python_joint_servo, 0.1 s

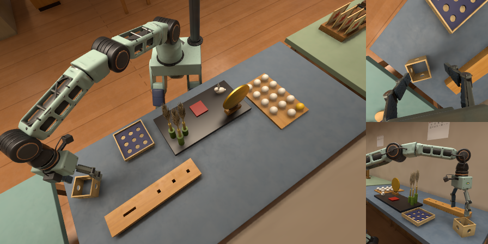R joints 23 63 -8 32 11 81 -33, 676 -290 116, 10 2 -100, -9 100 1, 104. Torso joints 276. Base. Camera 792 139 772, -47 -8 -88, -2 100 -8
arm.servo_j([0.402, 1.091, -0.147, 0.560, 0.189, 1.419, -0.578])
arm.gripper.move(0.104)
torso.move(0.276)
base.move(0.000, 0.000, 0.000)

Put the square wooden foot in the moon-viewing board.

arm.servo_j([0.433, 1.131, -0.135, 0.505, 0.200, 1.408, -0.607])
